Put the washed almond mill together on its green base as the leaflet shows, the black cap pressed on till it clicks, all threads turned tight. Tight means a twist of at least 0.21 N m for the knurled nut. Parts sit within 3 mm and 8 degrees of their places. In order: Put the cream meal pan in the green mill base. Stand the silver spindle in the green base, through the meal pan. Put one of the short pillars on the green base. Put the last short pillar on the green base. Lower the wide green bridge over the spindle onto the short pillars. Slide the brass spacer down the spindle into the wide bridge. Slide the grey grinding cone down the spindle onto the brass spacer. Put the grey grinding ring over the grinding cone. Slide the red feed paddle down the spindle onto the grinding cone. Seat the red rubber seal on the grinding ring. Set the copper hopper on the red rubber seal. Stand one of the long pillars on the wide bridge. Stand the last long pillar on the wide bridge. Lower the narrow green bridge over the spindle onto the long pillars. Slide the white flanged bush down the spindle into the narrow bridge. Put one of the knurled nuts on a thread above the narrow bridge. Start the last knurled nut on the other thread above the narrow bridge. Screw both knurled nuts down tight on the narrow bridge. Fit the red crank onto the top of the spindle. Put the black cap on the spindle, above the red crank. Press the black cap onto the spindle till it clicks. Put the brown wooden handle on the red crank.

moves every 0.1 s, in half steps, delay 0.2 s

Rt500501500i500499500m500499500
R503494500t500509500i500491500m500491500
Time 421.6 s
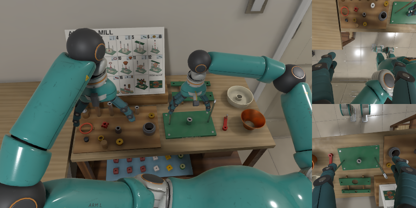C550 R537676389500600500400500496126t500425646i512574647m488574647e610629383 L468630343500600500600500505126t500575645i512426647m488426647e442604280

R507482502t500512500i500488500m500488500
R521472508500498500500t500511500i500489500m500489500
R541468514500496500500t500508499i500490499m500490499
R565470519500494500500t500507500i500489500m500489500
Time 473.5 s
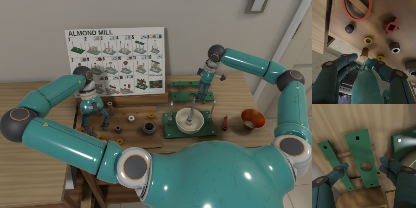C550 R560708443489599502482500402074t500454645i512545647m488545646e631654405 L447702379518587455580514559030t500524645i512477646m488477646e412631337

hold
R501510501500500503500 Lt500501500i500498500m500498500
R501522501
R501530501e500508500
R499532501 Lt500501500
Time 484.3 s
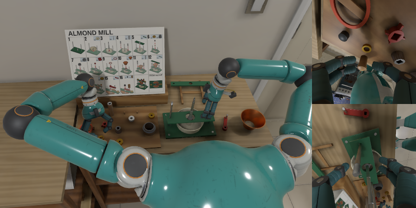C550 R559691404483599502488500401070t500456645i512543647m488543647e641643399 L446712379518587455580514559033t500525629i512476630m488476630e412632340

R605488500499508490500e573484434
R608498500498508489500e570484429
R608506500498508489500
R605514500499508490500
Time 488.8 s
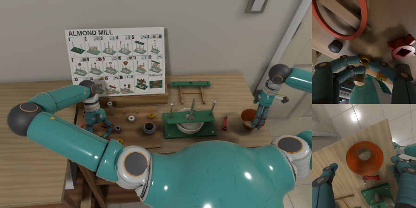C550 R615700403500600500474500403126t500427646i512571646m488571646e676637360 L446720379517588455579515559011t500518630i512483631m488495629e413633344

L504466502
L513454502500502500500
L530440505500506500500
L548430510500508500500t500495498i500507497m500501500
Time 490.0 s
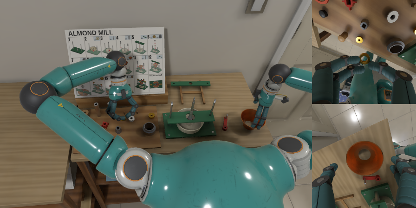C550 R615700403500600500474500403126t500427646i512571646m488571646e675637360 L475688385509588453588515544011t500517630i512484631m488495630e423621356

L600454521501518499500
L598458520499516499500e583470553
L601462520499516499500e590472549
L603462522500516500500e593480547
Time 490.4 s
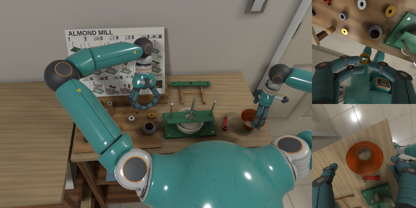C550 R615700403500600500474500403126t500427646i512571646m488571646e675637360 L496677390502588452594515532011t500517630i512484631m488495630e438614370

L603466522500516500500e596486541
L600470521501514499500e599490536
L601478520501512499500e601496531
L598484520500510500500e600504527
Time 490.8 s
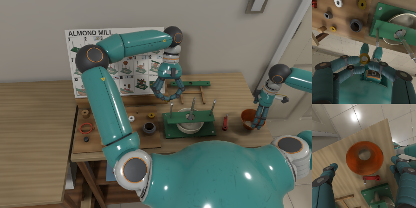C550 R615700403500600500474500403126t500427646i512571646m488571646e675637360 L518669395496587452597515520011t500517630i512484631m488495630e459610380

L584500517499508499500e587510522
L565516513499506499500
R500500500 L535524508
L511526503
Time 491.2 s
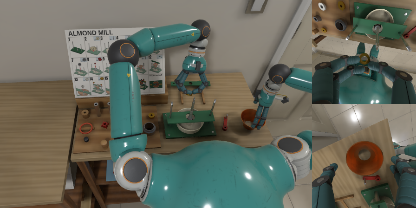C550 R615700403500600500474500403126t500427646i512571646m488571646e675637360 L539666399493587452598515512011t500517630i512484631m488495630e480610386

L501518501
hold
hold
hold
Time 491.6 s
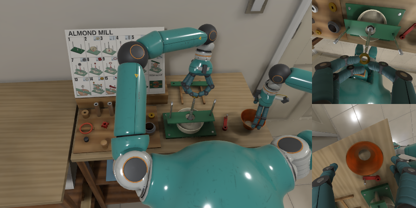C550 R615700403500600500474500403126t500427646i512571646m488571646e676637360 L543671400492587452598515511011t500517630i512484631m488495630e485613388

L497500500504500499500
L499500499510500499500
L500500500510500499500
L500502500510500499500
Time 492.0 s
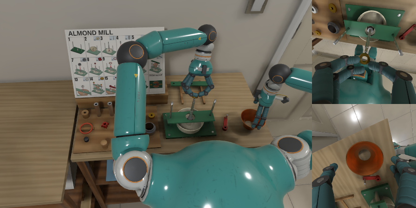C550 R615700403500600500474500403126t500427646i512571646m488571646e676637360 L543671400493588454598514511011t500517630i512484631m488495630e484613388

L500502500510500499500
L500502500510500499500
L500502497510500499500
L500502497511500498500
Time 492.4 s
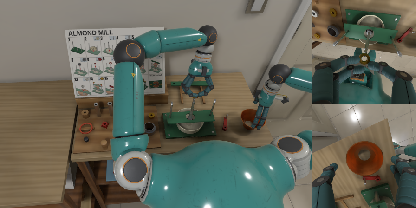C550 R615700403500600500474500403126t500427646i512571646m488571646e676637360 L543672400494592461598512512011t500517630i512484631m488495630e482610386

L500502500513500499500
L500502500511500500500
L500502500510500499500
L500502500510500499500
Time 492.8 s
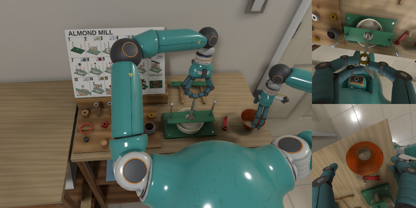C550 R615700403500600500474500403126t500427646i512571646m488571646e676637360 L543672400494595469599510513011t500517630i512484631m488495630e480608385

L499500499510500499500
L499502499511500498500
L500502500511500498500
L500502500510500499500
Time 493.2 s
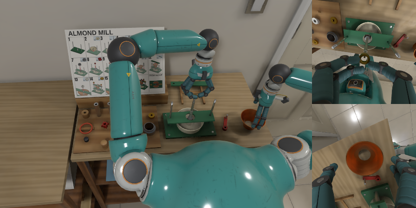C550 R615700403500600500474500403126t500427646i512571646m488571646e676637360 L543673400495597476599508514011t500517630i512484631m488495630e479606383

L499502499510500499500
L499502499510500499500
L500502500510500499500e492500497
L501502499510500499500
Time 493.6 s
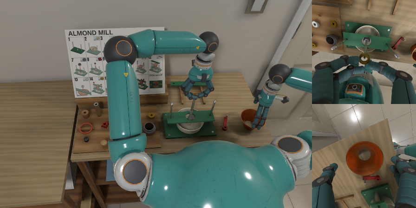C550 R615700403500600500474500403126t500427646i512571646m488571646e676637360 L543673400496599484599506514011t500517630i512484631m488495630e477604381

L500502500511500500500e490504501
L500500500513500499500
L500506500510500499500e487508504
L499510499507500499500
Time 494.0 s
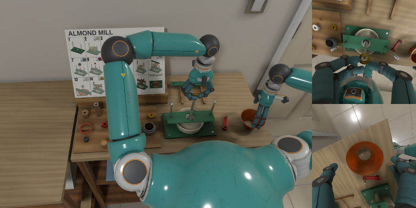C550 R615700403500600500474500403126t500427646i512571646m488571646e676637360 L543674400497600492599504515011t500517630i512484631m488495630e475604381

L500520500
L500532500
L500550500
L499562501
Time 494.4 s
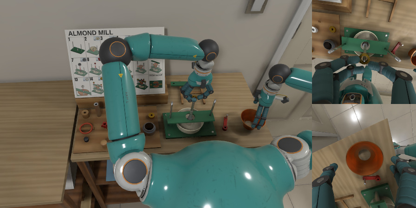C550 R615700403500600500474500403126t500427646i512571646m488571646e676637360 L543677400498600496599503515011t500517630i512484631m488495630e473605382

L501564501
L501562501
L500550500
L500540500
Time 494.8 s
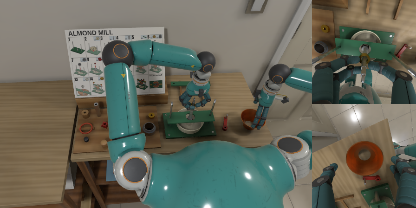C550 R615700403500600500474500403126t500427646i512571646m488571646e676637360 L543690400498600496599503515011t500517630i512484631m488495630e474610385

L499542501
L499550501
L499550499t500497498i500505498
L497544500i500508497m500501500
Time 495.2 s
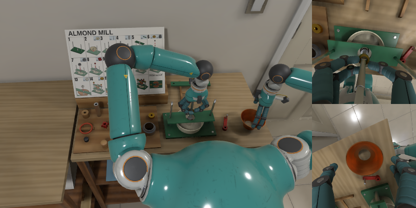C550 R615700403500600500474500403126t500427646i512571646m488571646e676637360 L543698400498600496599503515010t500515629i512482632m488495630e475615388

L494536500
Lt500498499m500501499
L494534500497500497500i500509496m500501499
Lm500501499
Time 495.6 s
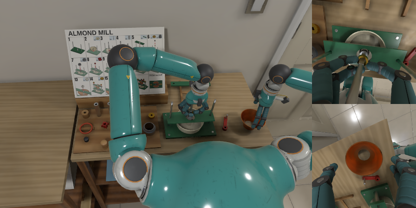C550 R615700403500600500474500403126t500427646i512571646m488571646e676637360 L544701400496600498599504515009t500514629i512480632m488495630e477616389

Li500510496
L493524504t500498499
L493512507
L494490505489498483500
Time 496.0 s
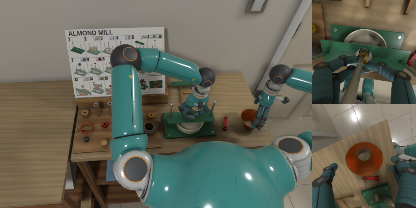C550 R615701403500600500474500403126t500427646i512571646m488571646e676637360 L544704399494600499599506514009t500514629i512481632m488496629e479617389

L494474505487498474500
L494476508
L491490508491500484500t500498499m500501500
L493502504i500509496
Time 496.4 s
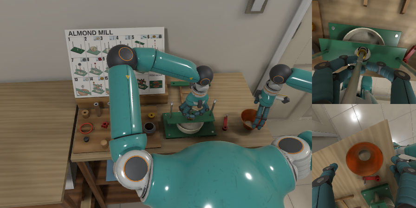C550 R615700403499600500474500403126t500427646i512571646m488571646e676637360 L545701399500600497599500515007t500512628i512481633m488496629e476617389

L491506505e473506498
L491508505m500501500e473506498
Le473512501
hold
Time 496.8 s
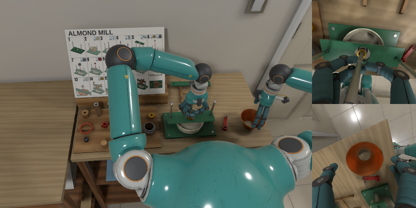C550 R615700403500600500474500403126t500427646i512571646m488571646e676637360 L545701399501600495599500514004t500511627i512482633m488497629e475617389

hold
L494506503497498494500t500502500i500508496m500498500
L499504501500498500500t500508502i500502497m500489502
L503502500501500501500t500515504i500494498m500481502
L507500499503502503500t500515502i500492498m500479501
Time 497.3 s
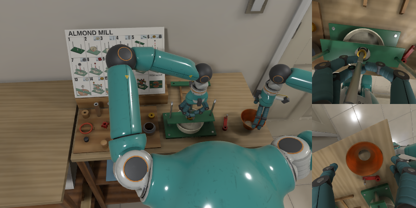C550 R615700403500600500474500403126t500427646i512571646m488571646e676637360 L544701399499600496599502515004t500511627i512482633m488497629e476616389

L507498499t500510501i500492499
L503496500500500500500m500492500
L499494501i500498500
L500490500
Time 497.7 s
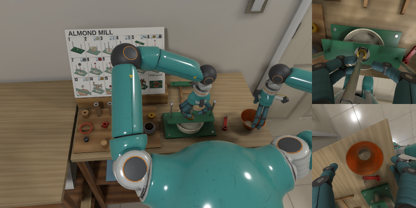C550 R615700403500600500474500403126t500427646i512571646m488571646e676637360 L545701399495600498599505514032t500526630i512476631m488477630e479615389

L500486500
L500484500
L501484499
L501484499
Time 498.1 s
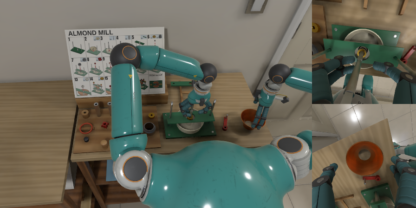C550 R615700403500600500474500403126t500427646i512571646m488571646e676637360 L545699399495600497599505514036t500527630i512474631m488475630e479615388

hold
hold
hold
L500490500
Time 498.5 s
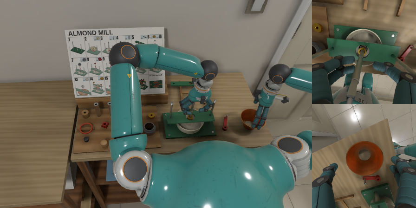C550 R615700403500600500474500403126t500427646i512571646m488571646e676637360 L545696399495600497599505514036t500527630i512474631m488475630e478613388

L500478500
L500464500
L499452499
L499436499
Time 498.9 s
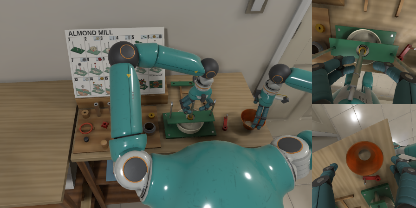C550 R615700403500600500474500403126t500427646i512571646m488571646e676637360 L545693399495600497599505514036t500527630i512474631m488475630e478612387

L499430499e495470480
L501432499e498470480
L501444499e499478484
L500460500e498486489
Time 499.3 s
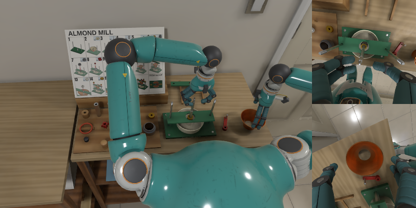C550 R615700403500600500474500403126t500427646i512571646m488571646e676637360 L545679399495600498599505514036t500527630i512474631m488475630e477607384

L500474500
L500488500
hold
L500500500499500499500
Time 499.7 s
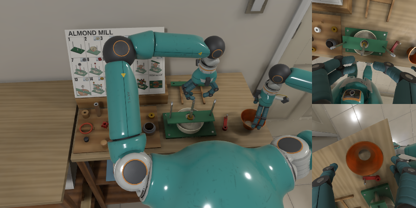C550 R615700403500600500474500403126t500427646i512571646m488571646e676637360 L545671399495600498599505514036t500527630i512474631m488475630e476604381

hold
hold
Lt500505506i500495506m500494506
Lt500520515i500480515m500479515
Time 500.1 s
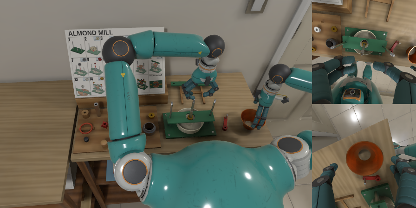C550 R615700403500600500474500403126t500427646i512571646m488571646e676637360 L545671399496600497599505514036t500527630i512474631m488475630e476604381

Lt500536516i500463516m500462516
Lt500536511i500459510m500459510
Lt500530502i500472502
Li500486499m500486499
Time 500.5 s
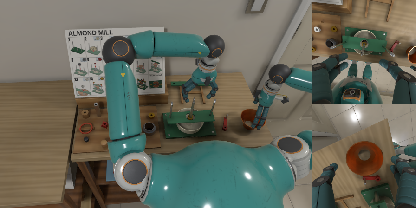C550 R615700403500600500474500403126t500427646i512571646m488571646e676637360 L545671399496600497599505514089t500552646i512447647m488447647e476604381

Li500496499
hold
Lt500496500i500504500m500504500
L497490500500502500500t500488500i500512500m500512500
L489480500499504501500i500512500
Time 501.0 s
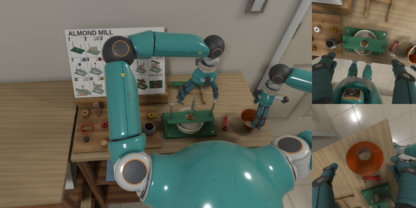C550 R615700403500600500474500403126t500427646i512571646m488571646e676637360 L545671399496600497599505514126t500575646i512426647m488426647e476604381

L468476498497508500500t500490499i500511499m500511499
L445480494494514500500t500493499i500511499m500511499
L421490492492524500500t500494500i500511500m500511500
L405502493490532498500t500495500i500512500m500512500e416518483
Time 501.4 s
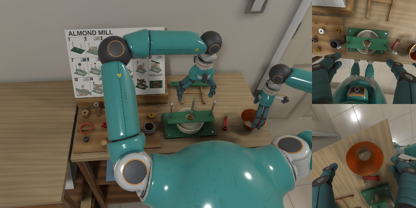C550 R615700403500600500474500403126t500427646i512571646m488571646e676637360 L541667399496600496599505509104t500562646i512440647m488440647e473603380

L398512491487538498500t500494500i500513500m500513500e413526480
L398520491484542501500t500493500i500512500m500512500e421532483
L401526491483544502500t500492500i500512500m500512500e431536485
L403528493483548505500t500491500i500512500m500512500e438536484
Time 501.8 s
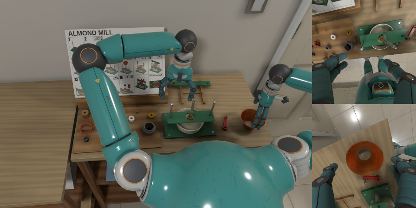C550 R615701403500600500474500403126t500427646i512571646m488571646e676637360 L520668397495599489599503484083t500555646i512455646m488454646e455607376

L404534491484550507500t500491500i500512500m500512500e447536484
L407536491484550507500t500491500i500510500m500510500e452532482
L407542491484550509500t500491500i500505500m500505500e455532482
L410546492486548511500t500489500i500503500m500504500e461530482
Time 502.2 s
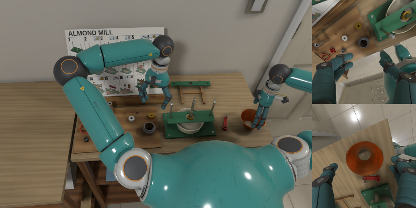C550 R615700403500600500474500403126t500427646i512571646m488571646e676637360 L499675394486597481586502450060t500545646i512468647m488468647e441615373

L413550492487546510500t500488500
L417556493488544511500t500498500i500503500m500503500
L422564493491540511500t500492498i500508498m500508498
L434568494493534510500t500498500i500501500m500501500
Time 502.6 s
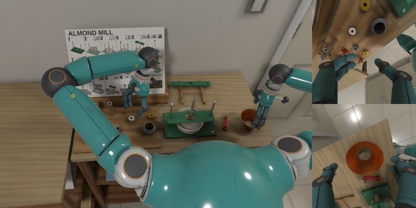C550 R615700403500600500474500403126t500427646i512571646m488571646e676637360 L479685393473594478563500423043t500532646i512472647m488473647e432622368

L451566494496524507500t500489498i500505499m500506499
L468562498496516504500t500499501i500496501m500496501e489520497
L486548500497510503500
L497532500t500503501
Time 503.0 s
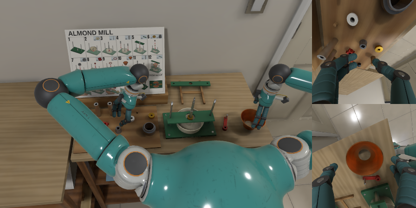C550 R615700403500600500474500403126t500427646i512571646m488571646e676637360 L466699391462591481544499410032t500526645i512477646m488477646e425630365

L500516500501502501500
hold
hold
hold
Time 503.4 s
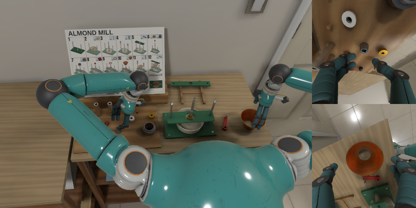C550 R615700403500600500474500403126t500427646i512571646m488571646e676637360 L464705391460590482541500409038t500528646i512473647m488473647e425632366

L500510500
L500522500501498499500
L500534500
L499542501500498500500
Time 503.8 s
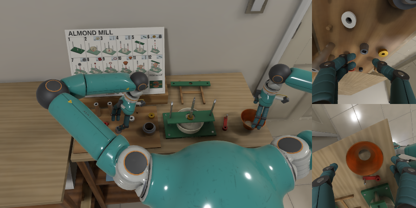C550 R615700403500600500474500403126t500427646i512571646m488571646e676637360 L464707391461590482541500409038t500528646i512473647m488473647e425632366

L500538500
L500528500
L500514500
hold
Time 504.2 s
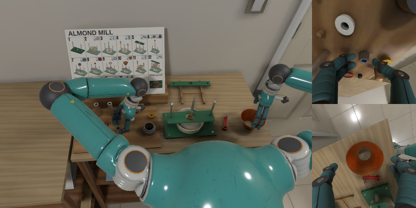C550 R615700403500600500474500403126t500427646i512571646m488571646e676637360 L464715391461590481542500409038t500528646i512473647m488473647e425636368

hold
Lt500496500i500504500m500504500
Lt500495500i500505500m500505500
Lt500495500m500505500
Lt500495500i500505500m500505500
Lt500495500i500505500m500505500
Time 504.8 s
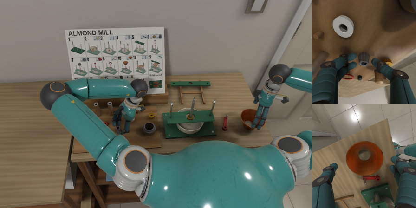C550 R615700403500600500474500403126t500427646i512571646m488571646e676637360 L464716391461590482542500409033t500525646i512475647m488476647e425637368

Lt500495500i500505500m500505500
Lt500495500i500505500m500505500
Lt500500499i500505500m500505500
Lt500499500i500501500m500501500
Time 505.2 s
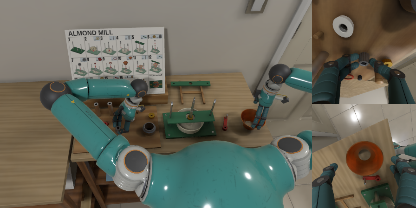C550 R615700403500600500474500403126t500427646i512571646m488571646e676637360 L464716391461590482542500409022t500520646i512481647m488481647e425637368

Lt500493497i500504498m500504498
Lt500485495i500507497m500507497
Lt500482493i500511496m500511496
L500498500i500511496m500511496
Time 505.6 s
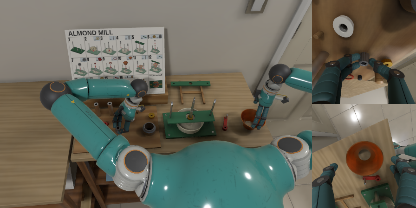C550 R615700403500600500474500403126t500427646i512571646m488571646e676637360 L464716391461590482542500409018t500519645i512483646m488484646e425637368

L500488500i500512496m500512496
L503472500
L513452502e506474497
L527434502e513464502
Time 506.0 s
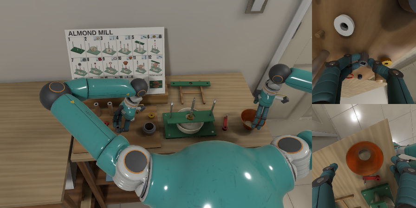C550 R615700403500600500474500403126t500427646i512571646m488571646e676637360 L464714391461590482542500409016t500516645i512484646m488484646e425636368

L547422506500500497500
L562418508
L575420509
L582426511
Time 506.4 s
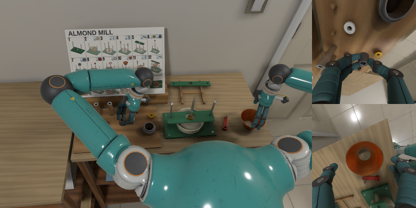C550 R615701403500600500474500403126t500427646i512571646m488571646e676637360 L472699392462591482542500409016t500516645i512484646m488484646e428630369

L587430511501500499500e570450533
L589436513e576438525
L593438511500500497500e581448525
L593442511500500497500e578466525
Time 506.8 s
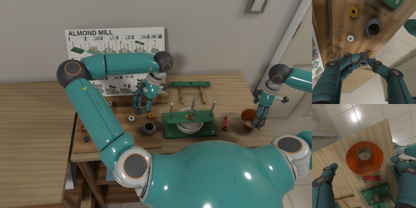C550 R615700404500600500474500403126t500427646i512571646m488571646e676637360 L490683395463591483542500409016t500516645i512484646m488484646e441622376

L596446514502498496500e583472524
L599448514e586474521
L599452512501500499500e591478518
L600458513e594484513
